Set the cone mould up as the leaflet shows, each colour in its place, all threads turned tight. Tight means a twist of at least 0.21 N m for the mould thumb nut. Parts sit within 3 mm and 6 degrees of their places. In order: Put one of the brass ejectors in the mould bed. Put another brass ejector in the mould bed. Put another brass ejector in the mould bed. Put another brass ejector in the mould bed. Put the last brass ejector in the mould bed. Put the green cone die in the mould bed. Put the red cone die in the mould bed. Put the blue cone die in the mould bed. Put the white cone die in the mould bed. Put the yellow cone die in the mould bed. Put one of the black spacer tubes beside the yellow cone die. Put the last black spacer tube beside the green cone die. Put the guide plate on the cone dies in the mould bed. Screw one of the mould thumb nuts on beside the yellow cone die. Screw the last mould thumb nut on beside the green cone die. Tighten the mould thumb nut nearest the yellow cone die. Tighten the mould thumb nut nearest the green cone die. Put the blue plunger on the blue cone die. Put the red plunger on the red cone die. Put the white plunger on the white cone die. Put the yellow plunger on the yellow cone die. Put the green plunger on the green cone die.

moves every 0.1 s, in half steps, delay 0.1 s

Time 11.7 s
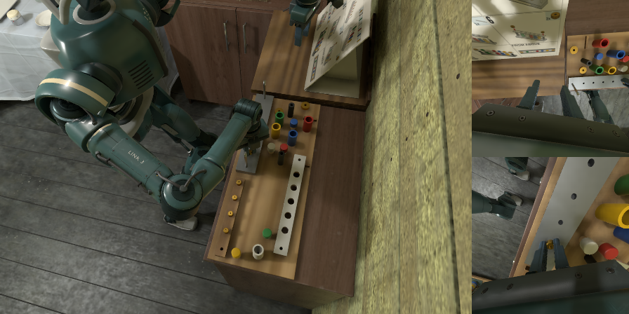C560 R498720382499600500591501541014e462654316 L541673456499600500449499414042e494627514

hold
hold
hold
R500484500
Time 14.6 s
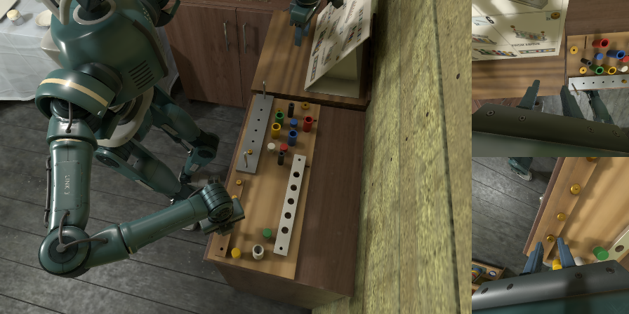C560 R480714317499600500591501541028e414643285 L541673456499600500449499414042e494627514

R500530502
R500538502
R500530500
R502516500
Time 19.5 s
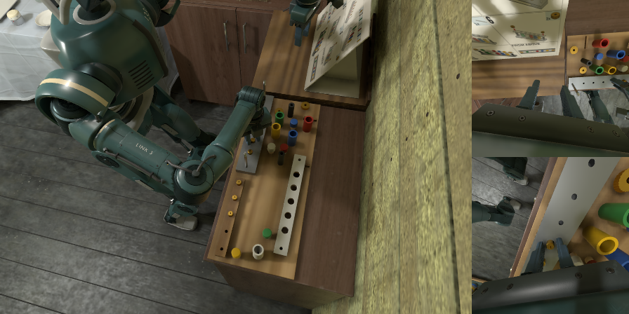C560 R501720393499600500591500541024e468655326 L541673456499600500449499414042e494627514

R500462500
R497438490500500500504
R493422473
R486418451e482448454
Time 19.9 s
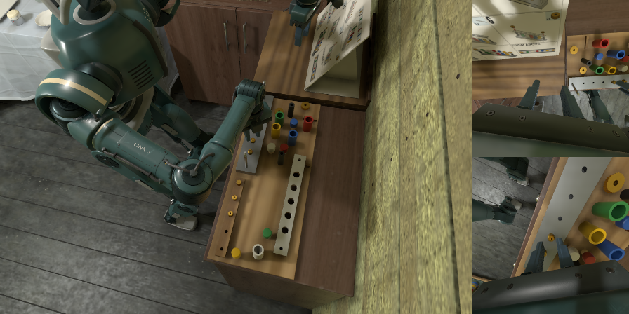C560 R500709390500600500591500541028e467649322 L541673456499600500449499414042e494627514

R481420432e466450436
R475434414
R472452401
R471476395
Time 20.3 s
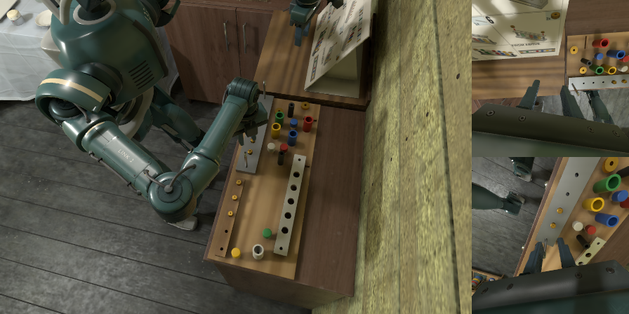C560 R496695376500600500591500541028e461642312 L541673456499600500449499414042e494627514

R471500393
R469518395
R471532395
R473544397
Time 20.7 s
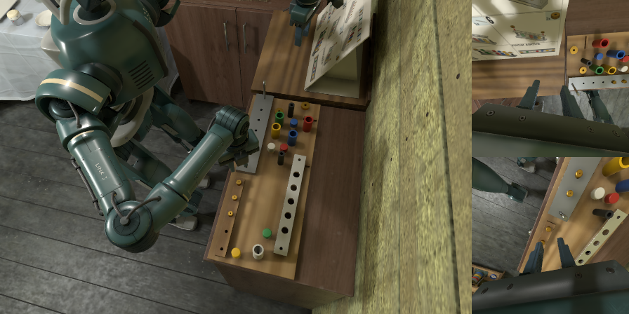C560 R489696353500600501591500541028e444641296 L541673456499600500449499414042e494627514

R472554403
R475558414
R481558430
R488550455
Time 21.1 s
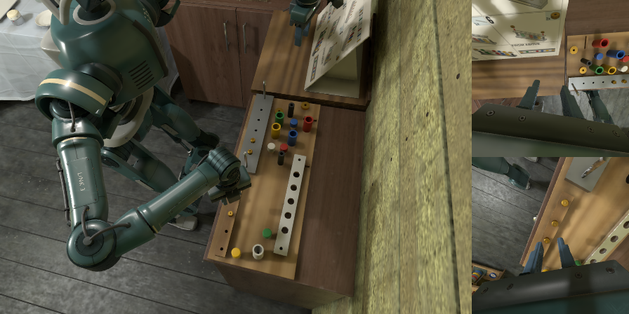C560 R484709332499600501591500541028e424644287 L541673456499600500449499414042e494627514

R496538480
R500526496
hold
hold
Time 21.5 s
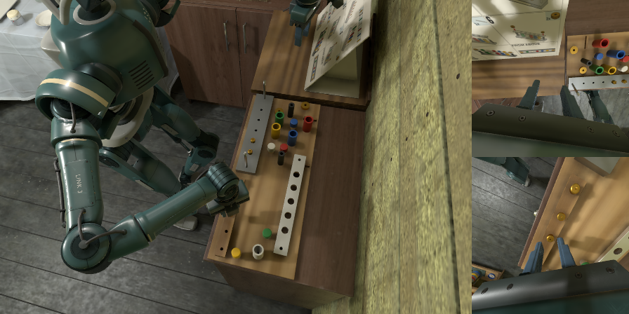C560 R483715330499600501591500541028e422645287 L541673456499600500449499414042e494627514

hold
hold
R500520502
R500536502e504506501
R498536500e504504501
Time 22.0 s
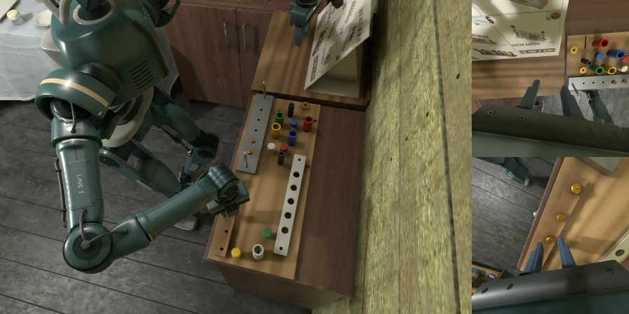C560 R483717330499600500591501541028e423646287 L541673456499600500449499414042e494627514

R500520500
R500510500
hold
hold
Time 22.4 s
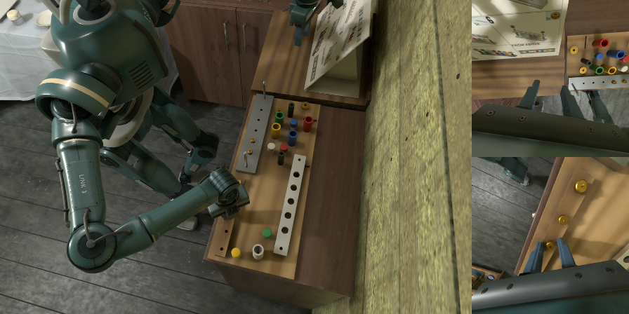C560 R483721330499600500591500541028e424647288 L541673456499600500449499414042e494627514

R500500500500500500472
hold
hold
hold
hold
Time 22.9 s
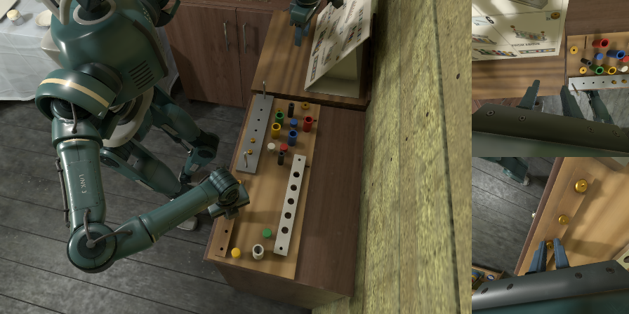C560 R483721330499600500591500541015e424647288 L541673456499600500449499414042e494627514

hold
R500496500
R500476502
R503452506
R507432525
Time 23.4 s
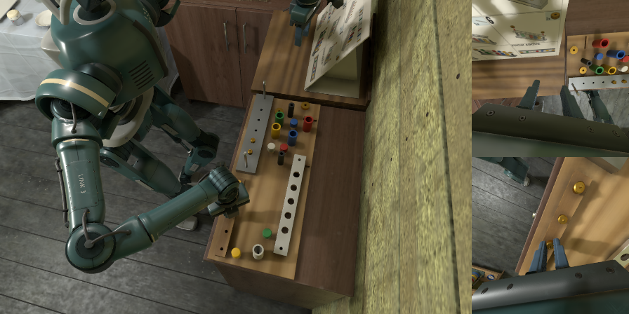C560 R483718330499600500591500540014e423646288 L541673456499600500449499414042e494627514

R512422549
R519420570
R522428582
R525436592
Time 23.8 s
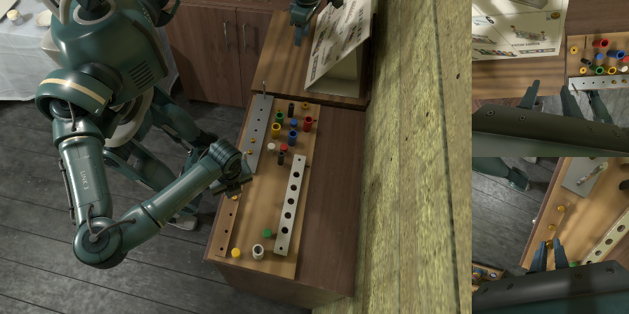C560 R487700344499600500591500541014e433642291 L541673456499600500449499414042e494627514

R526446594
R528458599e585484552
R529472605e586486562
R529492607e583494570
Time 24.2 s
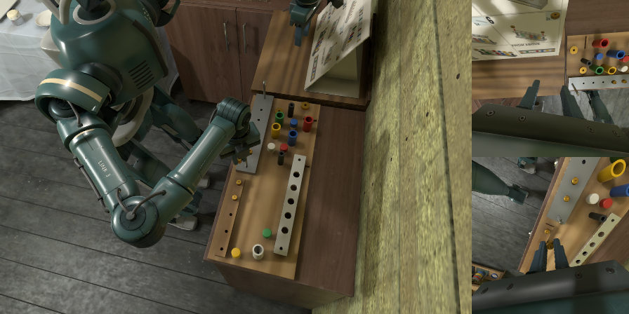C560 R493691365499600500591501541014e452639302 L541673456499600500449499414042e494627514

R530512609
R529530605
R528546599
R526560594
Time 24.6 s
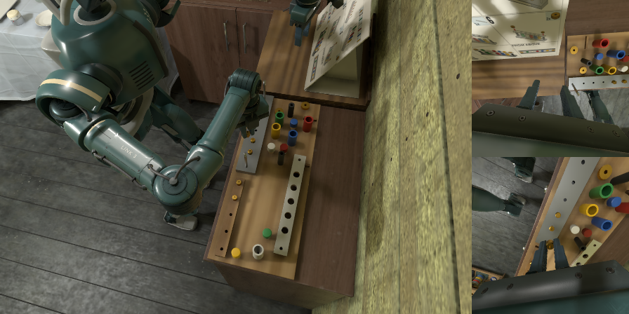C560 R498695385499600500591501541014e464641315 L541673456499600500449499414042e494628513

R525568586
R521570570
R514566551
R507554527
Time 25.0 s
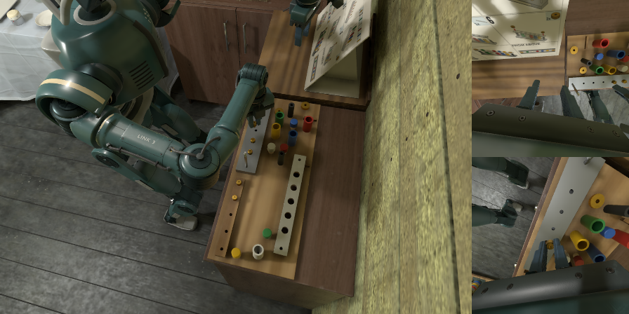C560 R503710403499600500591501541014e473650334 L541673456499600500449499414042e494628513

R503536508
R500518498
R500506498
hold
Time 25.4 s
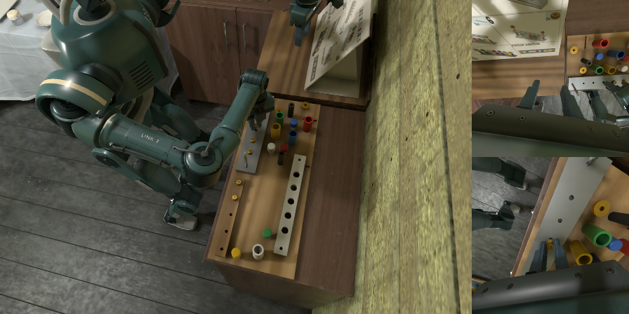C560 R503715404499600500591500541014e473652335 L541673456499600500449499414042e494628513

hold
R500504500
R502508498
R502516498
R500520500
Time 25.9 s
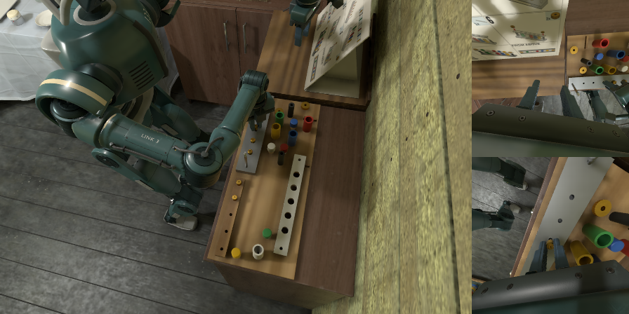C560 R503716404499600500591500541014e473653335 L541673456499600500449499414042e494628514

R500520500
R500514500500500498500
R500508500
R500502500
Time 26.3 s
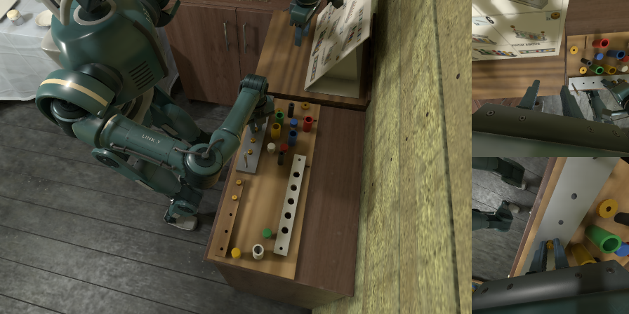C560 R503720404500600500591500541014e473654335 L541673456499600500449499414042e494628514

hold
hold
R500502500500500500510
hold
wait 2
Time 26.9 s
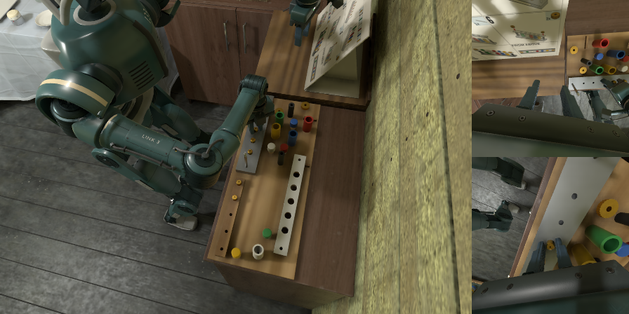C560 R503720404500600500591500541025e473655335 L541673456499600500449499414042e494628514

R500486500
R500462500
R497442490500500500504
R493432473
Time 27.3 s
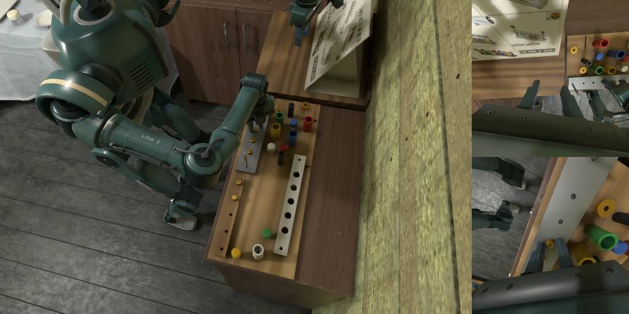C560 R503715403500600500591500541024e473651334 L541673456499600500449499414042e494628514

R486430451
R481430432
R476438416
R472448405
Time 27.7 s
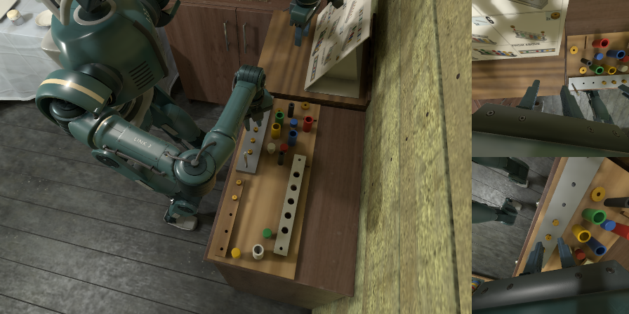C560 R500700392500600500591500541028e467643320 L541673456499600500449499414042e494628514

R471462399
R471476393
R471496393
R469516393
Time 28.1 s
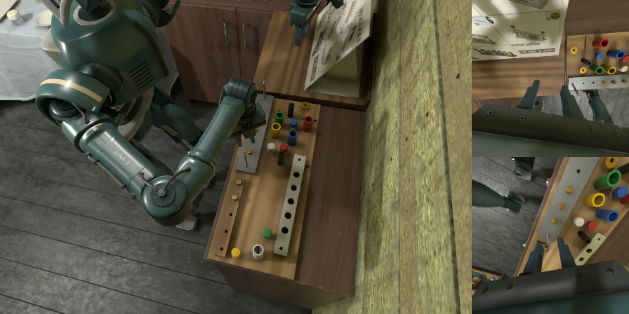C560 R495693373500600500591499541028e457641307 L541673456499600500449499414042e494628514

R469538399
R472556407
R478568420
R484570437
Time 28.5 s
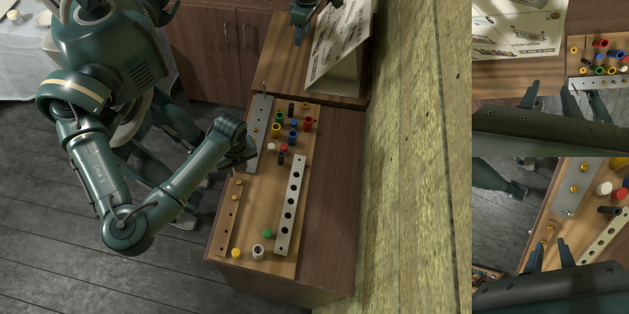C560 R488700351500600500591500541028e439643294 L541673456499600500449499414042e494628514

R491560461
R496544484
R500526498
R500512500
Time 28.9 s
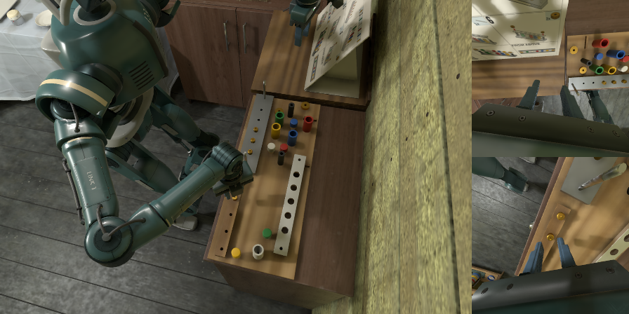C560 R486713342500600500591500541028e432647291 L541673456499600500449499414042e494628514

hold
hold
hold
R500518502e502502502
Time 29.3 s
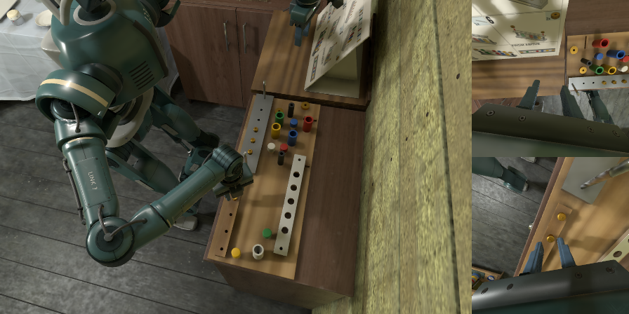C560 R486715342500600500591500541028e432647291 L541673456499600500449499414042e494628514

R500536502e504506503
R500534500
R500522500
R500510500
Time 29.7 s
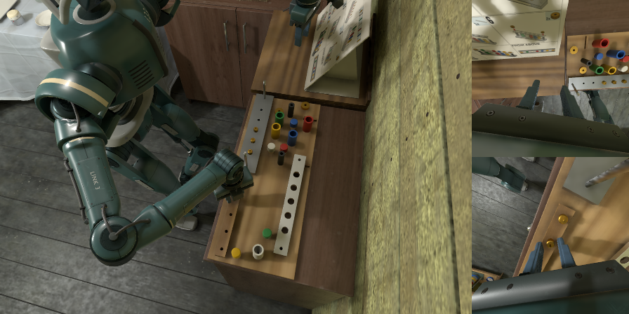C560 R486720342500600500591500541028e433648291 L541673456499600500449499414042e494627514

hold
hold
R500500500500500500472
hold
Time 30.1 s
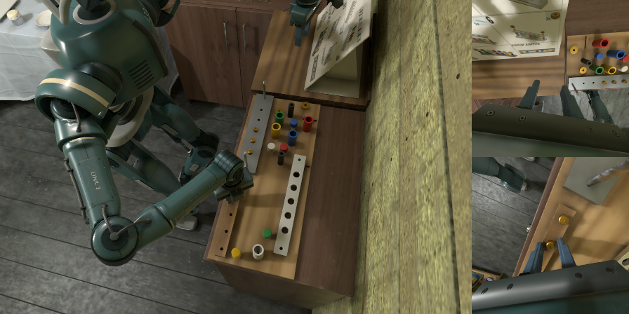C560 R486721342500600500591500541028e433649292 L541673456499600500449499414042e494627514

hold
hold
R500496500
R500476502
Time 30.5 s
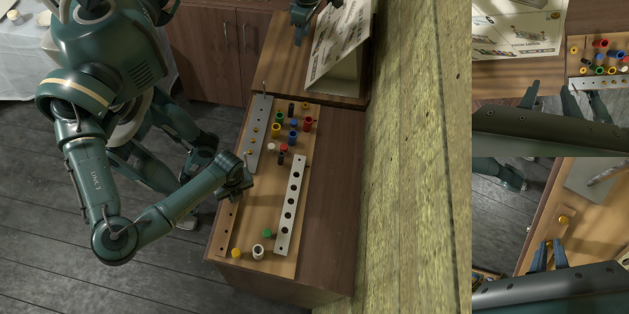C560 R486721342500600500591500541014e433649292 L541673456499600500449499414042e494627514

R503452506
R506428517
R508414533
R512408551
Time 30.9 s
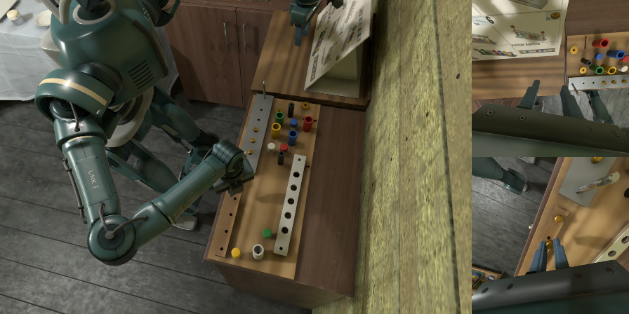C560 R487710345500600500591500541014e433646291 L541673456499600500449499414042e494627514

R518412564
R522426582
R526444594e579476551
R529472601e583486564
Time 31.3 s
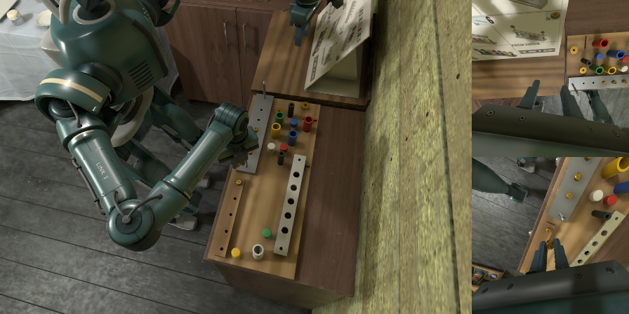C560 R491691362500600500591500541014e449639300 L541673456499600500449499414042e494627514

R529494607e582494575
R529514607
R531528607
R529540603
